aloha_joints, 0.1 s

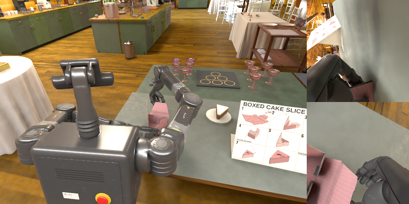R joints 98 21 -74 57 84 -92 -30, 624 -164 861, -19 -41 -89, 39 80 -45, 42, tips 14 18 124, 21 75 125, 4 75 125, -12 76 122, -28 78 109. L joints 85 17 -97 124 20 -51 -1, 392 -142 805, 73 -27 -62, 35 94 0, 20, tips 14 -18 125, 21 -52 126, 6 -53 123, -13 -54 123, -28 -76 109. Torso joints 169. Base. Camera -343 -259 1508, 83 12 -54, 12 -99 -3
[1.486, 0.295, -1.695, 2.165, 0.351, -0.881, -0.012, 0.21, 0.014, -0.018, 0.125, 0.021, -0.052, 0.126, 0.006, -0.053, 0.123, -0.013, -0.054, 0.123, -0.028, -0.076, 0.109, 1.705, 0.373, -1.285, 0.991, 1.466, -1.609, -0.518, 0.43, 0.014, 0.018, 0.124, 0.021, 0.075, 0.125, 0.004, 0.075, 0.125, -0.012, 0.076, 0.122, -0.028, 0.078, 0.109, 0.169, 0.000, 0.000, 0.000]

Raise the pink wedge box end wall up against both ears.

[1.483, 0.298, -1.700, 2.158, 0.358, -0.871, -0.014, 0.05, 0.022, -0.061, 0.109, 0.019, -0.023, 0.110, 0.005, -0.043, 0.117, -0.012, -0.050, 0.121, -0.028, -0.074, 0.109, 1.706, 0.415, -1.314, 1.120, 1.480, -1.640, -0.444, 0.43, 0.015, 0.018, 0.124, 0.021, 0.074, 0.126, 0.004, 0.075, 0.125, -0.012, 0.076, 0.122, -0.028, 0.077, 0.109, 0.169, 0.000, 0.000, 0.000]
